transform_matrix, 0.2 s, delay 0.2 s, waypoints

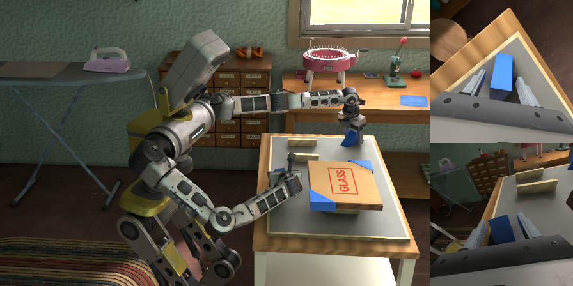R 342 201 41, -47 82 -32, 87 50 0, 66. L 531 616 34, 12 20 -97, 85 -53 -1, 65. Base. Camera 847 -1353 975, -40 80 -44, 90 43 -3
right matrix: -0.159 0.868 -0.471 0.342 0.276 0.497 0.823 0.201 0.948 0.001 -0.319 0.041; gripper: 0.066
left matrix: 0.518 0.847 0.118 0.531 0.823 -0.531 0.203 0.616 0.235 -0.008 -0.972 0.034; gripper: 0.065
base: 0.000 0.000 0.000

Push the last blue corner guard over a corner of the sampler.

right matrix: -0.159 0.868 -0.470 0.343 0.276 0.497 0.823 0.201 0.948 0.001 -0.319 0.041; gripper: 0.000
left matrix: 0.514 0.848 0.129 0.531 0.826 -0.530 0.193 0.616 0.232 0.007 -0.973 0.034; gripper: 0.025
